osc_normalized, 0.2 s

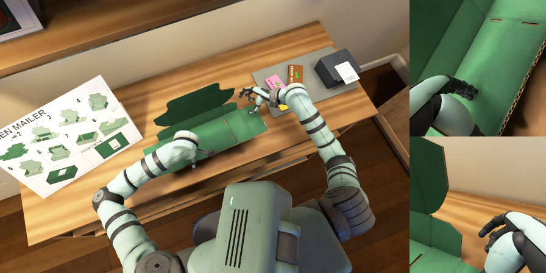R 528 -201 859, -7 70 -71, 100 9 -1, 43, tips 13 1 100, 13 77 101, 5 37 62. L 405 57 854, -37 9 -92, -90 22 38, 81, tips 12 14 102, 18 -89 104, 3 -90 106. Base. Camera 132 82 1826, 32 -9 -94, -34 -94 -3

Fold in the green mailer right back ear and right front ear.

[0.047, 0.021, -0.016, 0.018, 0.007, -0.031, -0.07, 0.000, 0.000, 0.000, 0.000, 0.000, 0.000, 0.000, 0.000, 0.000, 0.000, 0.000, 0.000, 0.000, 0.000, 0.000, -0.53, 0.006, -0.003, -0.005, 0.000, 0.000, 0.000, 0.001, 0.001, -0.006, 0.000, 0.000, 0.000]
